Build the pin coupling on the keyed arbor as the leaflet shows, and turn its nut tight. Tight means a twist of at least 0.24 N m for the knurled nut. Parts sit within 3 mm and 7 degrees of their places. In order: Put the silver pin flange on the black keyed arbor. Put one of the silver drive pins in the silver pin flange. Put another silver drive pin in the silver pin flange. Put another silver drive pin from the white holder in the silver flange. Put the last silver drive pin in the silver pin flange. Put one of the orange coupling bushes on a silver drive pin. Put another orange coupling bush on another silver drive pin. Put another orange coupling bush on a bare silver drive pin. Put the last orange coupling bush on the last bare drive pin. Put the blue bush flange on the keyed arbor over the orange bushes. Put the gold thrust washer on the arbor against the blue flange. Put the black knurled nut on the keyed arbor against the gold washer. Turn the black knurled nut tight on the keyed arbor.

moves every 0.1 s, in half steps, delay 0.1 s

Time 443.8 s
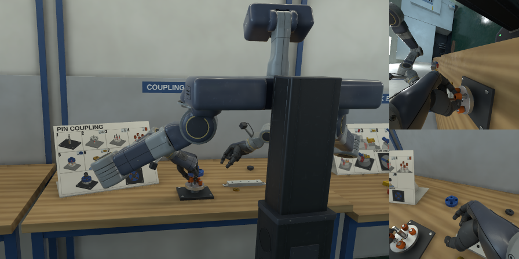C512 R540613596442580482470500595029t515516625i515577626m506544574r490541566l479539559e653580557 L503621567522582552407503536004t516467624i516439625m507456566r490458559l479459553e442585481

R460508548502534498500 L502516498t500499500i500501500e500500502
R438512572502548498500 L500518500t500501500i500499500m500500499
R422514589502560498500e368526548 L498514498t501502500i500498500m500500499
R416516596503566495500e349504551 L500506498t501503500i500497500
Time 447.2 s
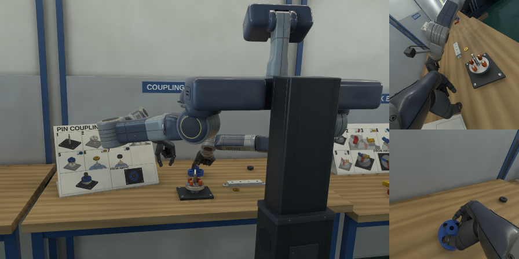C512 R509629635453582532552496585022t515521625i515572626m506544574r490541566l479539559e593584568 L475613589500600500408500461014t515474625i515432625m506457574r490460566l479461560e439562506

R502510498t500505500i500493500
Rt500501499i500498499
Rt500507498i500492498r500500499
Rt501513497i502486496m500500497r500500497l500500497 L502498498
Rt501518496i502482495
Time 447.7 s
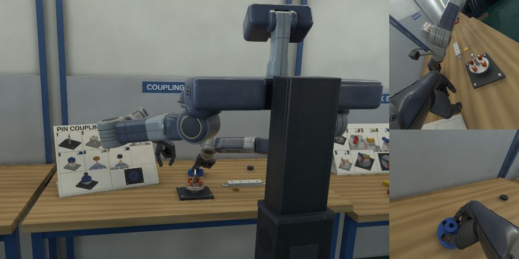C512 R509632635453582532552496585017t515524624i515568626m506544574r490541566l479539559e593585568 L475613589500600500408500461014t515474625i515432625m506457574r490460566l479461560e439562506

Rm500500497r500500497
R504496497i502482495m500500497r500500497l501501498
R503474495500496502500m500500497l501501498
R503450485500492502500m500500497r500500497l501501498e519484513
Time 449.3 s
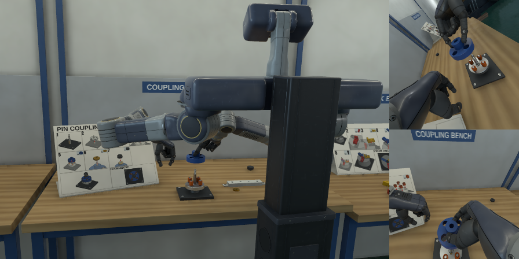C512 R508596575444582514520496598016t515525624i515567626m506545562r490542556l478541551e598582570 L474613589500600500408500461014t515474625i515432625m506457574r490460566l479461560e439562506

R504526497
R502512502
R502506500
hold
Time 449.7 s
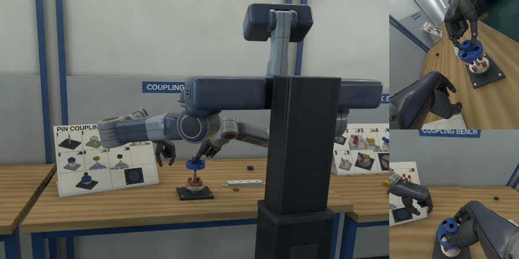C512 R508602573444582512516496599016t514525624i515567626m506545562r490542556l478541551e600585569 L475613589500600500408500461014t515474625i515432625m506457574r490460566l479461560e439562506

hold
hold
hold
R504502497500498500500
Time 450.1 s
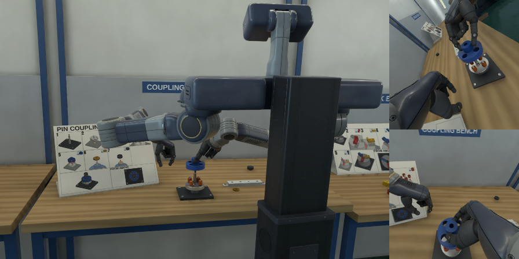C512 R508602573444582512516496599016t514525624i515567626m506545562r490542556l478541551e600585569 L474613589500600500408500461014t515474625i515432625m506457574r490460566l479461560e439562506

R503508495500494500500
R501516496
R502520498
R504520497
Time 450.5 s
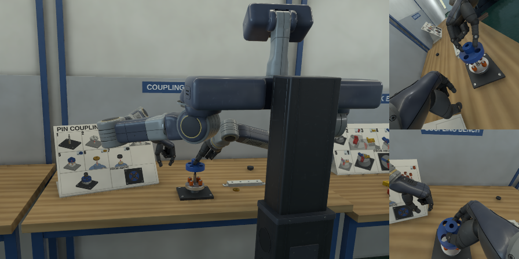C512 R508604573444582510513497599016t515525624i515567626m506545562r490542556l478541551e602587568 L475613589500600500408500461014t515474625i515432625m506457574r490460566l479461560e439562506

R504518497
R504514499e506502499
R504512499e506500501
R502512498
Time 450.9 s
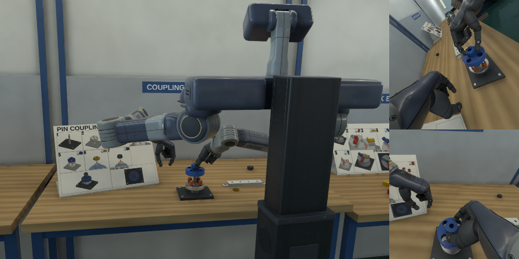C512 R508609572444582510513497599016t514525624i515567626m506545562r490542556l478541551e603588567 L474613589500600500408500461014t515474625i515432625m506457574r490460566l479461560e439562506

R502516498
R504516497
R504516497
R504512497
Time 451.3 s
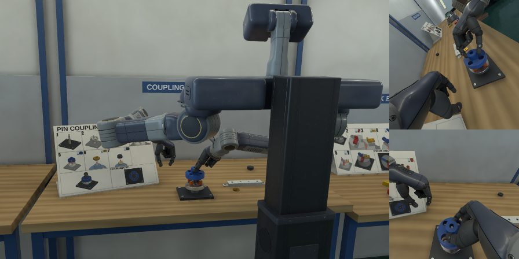C512 R508612573444582510513497599016t514525624i515567626m506545562r490542556l478541551e604590566 L474613589500600500408500461014t515474625i515432625m506457574r490460566l479461560e439562506

R504510497
R502510498
R502510498
R502508498
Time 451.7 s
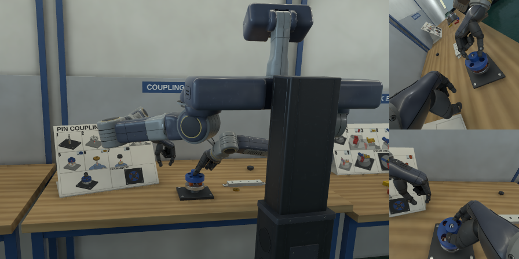C512 R508616573444582510513497599016t514525624i515567626m506545562r490542556l478541551e605591566 L474613589500600500408500461014t515474625i515432625m506457574r490460566l479461560e439562506

R504508497
hold
hold
R502498498
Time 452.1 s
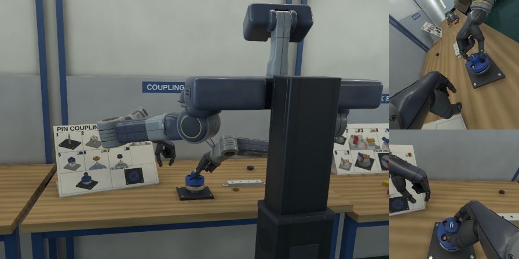C512 R508618573444582510513497599016t514525624i515567626m506545562r490542556l478541551e605592565 L475613589500600500408500461014t515474625i515432625m506457574r490460566l479461560e439562506

hold
hold
Lt500504501i500494501
Lt500516502i500482502
Lt500528500i500472500
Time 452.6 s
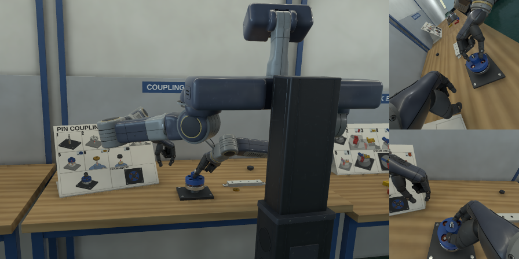C512 R508618573444582510513497599016t514525624i515567626m506545562r490542556l478541551e605592565 L475613589500600500408500461016t515475625i515431626m506457574r490460566l479461560e439562506

Lt500530498i500474498
Lt500523497i500481497
hold
hold
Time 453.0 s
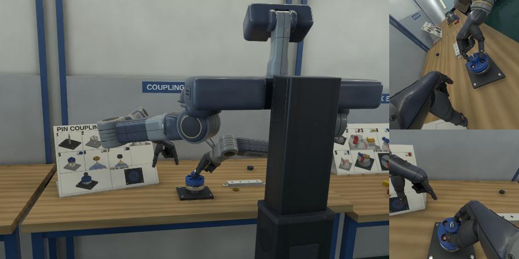C512 R508618573444582510513497599016t514525624i515567626m506545562r490542556l478541551e605592565 L475613589500600500408500461066t515508624i515398625m506457574r490460566l479461560e439562506

hold
R502504498t501513497i502487496e503496504 Lt500496501i500504501
R502508498t501504499i501495499 Lt500488501i500512501
Rt500499500i500501500 Lt500485500i500511500
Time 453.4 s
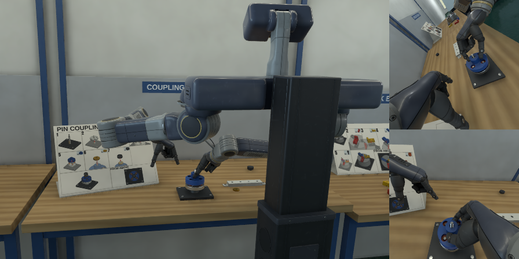C512 R508618573444582510513497599016t514525624i515567626m506545562r490542556l478541551e605592565 L475613589500600500408500461069t515511623i515398625m506457574r490460566l479461560e439562506

R504502497t500498500i500502500 Lt500487496i500508498
R504498497t500497500i500503500 Lt500489491i500509488
Rt500496500i500503500 Lt501488484i501512482
R502494500t501492500i501509500m500499505r500500502l500499502 Lt501490487i501510486
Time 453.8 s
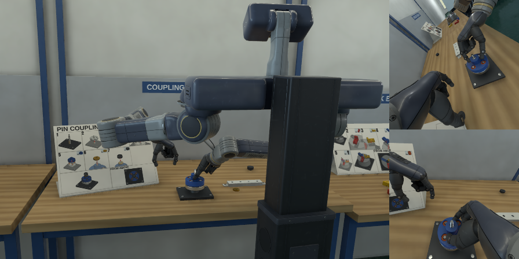C512 R508619572443582510513497599020t514522624i515570626m506545562r490542556l478541551e606592565 L474613589500600500408500461042t515493620i515414622m506457574r490460566l479461560e439562506

R502490500t501494500i500507500m500498507r500498506l500498505 Lt499497497i500500501r500500499l500500499
R502470500t501497500m500499508r500500505l500499504 Lt500499498i501501499r500501500l500501500
R502444500500498498500m500500506r500500502e489474518 Lt499501500i500500498r500501500l500501500
R507412503500492490500m500500504r500500502l501500502e483452529 Lt500497499i501504496m500500498r500500498l500500498
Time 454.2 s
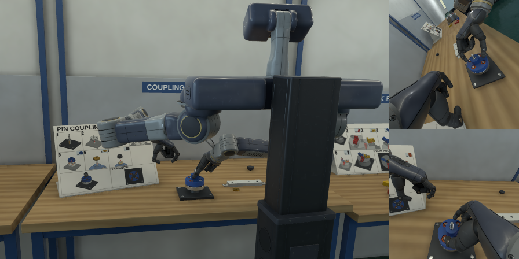C512 R508616573443582510513497599030t515516624i515578626m506543569r490541561l478540555e605591565 L475613589500600500408500461030t516484610i516422612m506457574r490460566l479461559e439562506

R515396516503486483500m500500503e488438535 Lt501498498i500500498m500499500r500499500l500499500
R541428548503484481500r500500502e534448531 Lt501498498i500501499
R569474581503484481500r500500502l500500502e584470518 L508498499t500496498i500503499m500500499r500500499l501500499
R584508597501484484500e606488502 L532500498500506502500t500500499i500500501m500500501r500500501l501500500
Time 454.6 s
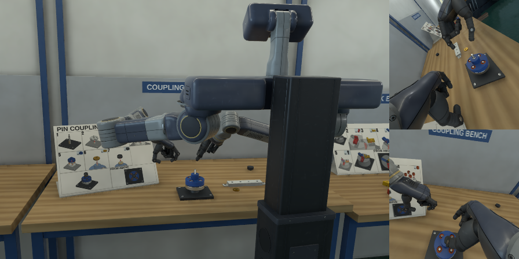C512 R512598577452587507504494600030t515516624i515578626m506543574r490541563l479540557e605580572 L474613589500600500408500461027t516482607i516424607m506456574r490460565l478461559e439562506

R585526599501486484500e604496490 L560506497500512502500t500501500i500499500
R585532599503486483500r500499501e591496484 L587512497500518500500l500500501
R582534597503486483500l501499501e580492482 L605514496500524500500
R582534595503486483500e568490482 L617514495500526500500
